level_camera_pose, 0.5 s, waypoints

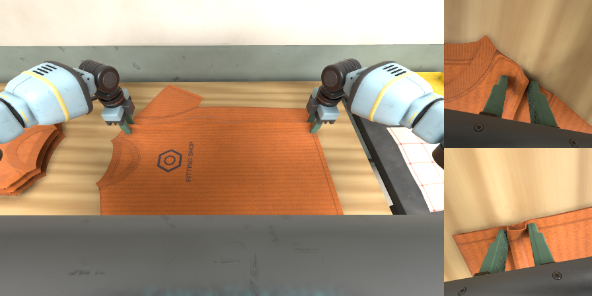R 312 558 452, 1 100 0, 1 0 -100, 29. L -321 558 448, -1 100 0, -1 0 100, 29. Base. Head 0 57. Camera 572, 0 84 54, 100 0 0
R578639363501600500501500400029 L420639362499600500499500600029 B500500500 E500500

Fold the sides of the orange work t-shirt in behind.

R578640363500600499501499400019 L420640362499600500500500600019 E502500
